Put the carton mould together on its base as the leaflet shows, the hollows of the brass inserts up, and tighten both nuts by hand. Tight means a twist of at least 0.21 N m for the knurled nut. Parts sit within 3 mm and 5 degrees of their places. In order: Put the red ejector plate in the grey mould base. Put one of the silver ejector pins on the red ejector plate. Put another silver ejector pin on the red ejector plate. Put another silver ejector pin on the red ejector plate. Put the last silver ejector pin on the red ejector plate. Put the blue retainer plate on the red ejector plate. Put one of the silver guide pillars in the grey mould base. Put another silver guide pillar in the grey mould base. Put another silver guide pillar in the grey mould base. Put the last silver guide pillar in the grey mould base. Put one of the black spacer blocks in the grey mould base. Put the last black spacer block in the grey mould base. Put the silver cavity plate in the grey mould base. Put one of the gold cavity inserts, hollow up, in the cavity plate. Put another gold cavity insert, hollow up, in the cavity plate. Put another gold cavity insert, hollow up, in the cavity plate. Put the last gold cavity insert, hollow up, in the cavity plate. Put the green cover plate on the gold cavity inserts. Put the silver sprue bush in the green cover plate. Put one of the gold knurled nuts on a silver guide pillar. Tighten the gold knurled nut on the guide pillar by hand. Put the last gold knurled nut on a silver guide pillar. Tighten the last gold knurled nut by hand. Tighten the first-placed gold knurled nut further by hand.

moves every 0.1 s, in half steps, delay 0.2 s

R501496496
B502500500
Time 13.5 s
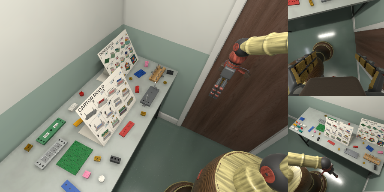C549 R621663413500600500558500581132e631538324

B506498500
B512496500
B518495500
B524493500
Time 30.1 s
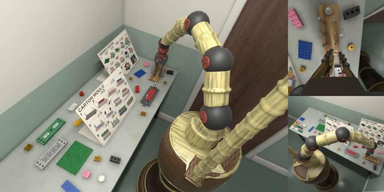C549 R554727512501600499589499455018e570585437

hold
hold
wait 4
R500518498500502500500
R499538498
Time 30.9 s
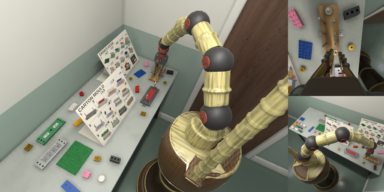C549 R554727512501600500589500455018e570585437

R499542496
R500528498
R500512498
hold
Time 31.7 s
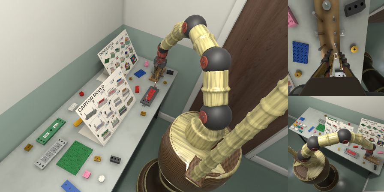C549 R554736512501600500589499454018e569591440

hold
hold
hold
R500496498
hold
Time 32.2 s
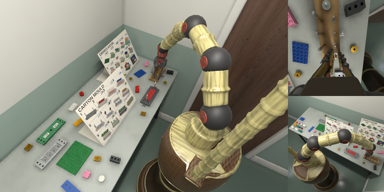C549 R554736512501600500589499454008e569591440

hold
hold
hold
hold
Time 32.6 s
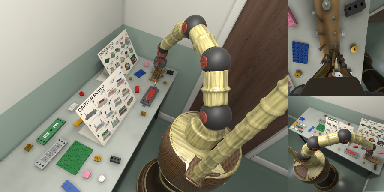C549 R554736512501600500589499454005e569591440

R501474496
R499448494
R494420482502496500500
R490408467500492500500
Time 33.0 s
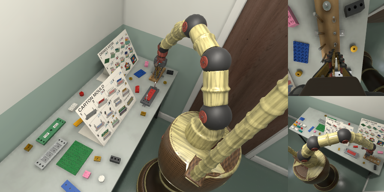C549 R554733512501600500589499454005e570590440

R482410448498490500500
R476424430498490500500
R470446414498488500500
R466464405498488500500
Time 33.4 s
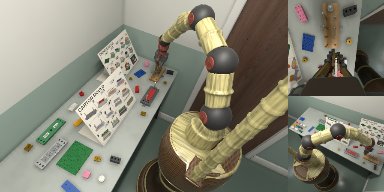C549 R551715504500600501591500459005e570576430

R465482399498488500500
R463492398498488501500
R464504396498488501500
R465512399498488500500
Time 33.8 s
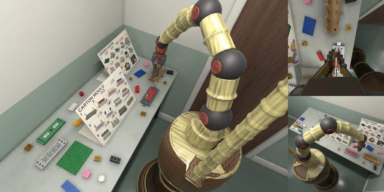C549 R544709484501600501595500468005e568564417

R468528404498488500500
R470544414498488501500
R480564439498492501500
R490574467
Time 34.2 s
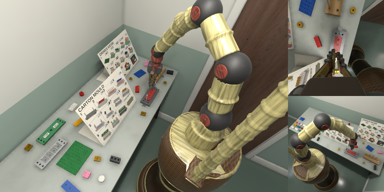C549 R536714463501600501597499476005e563560407

R498564485500498502500
R501544494
R502518499
hold
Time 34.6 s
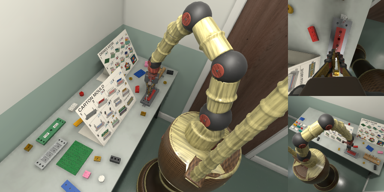C549 R534728457501600499598499479005e558567411

hold
hold
R499502498
R498508500
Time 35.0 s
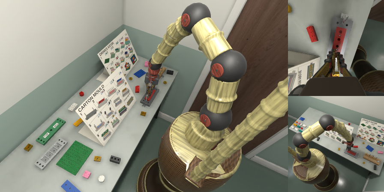C549 R534730457500600500598500479005e558568412

R500508498
R500504498
R500502498
R500502498
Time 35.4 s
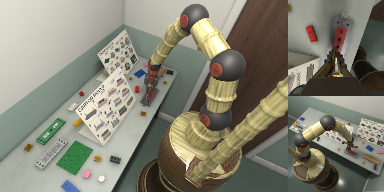C549 R534732457500600500598500479005e557570413

R501502496
R501504496
hold
hold
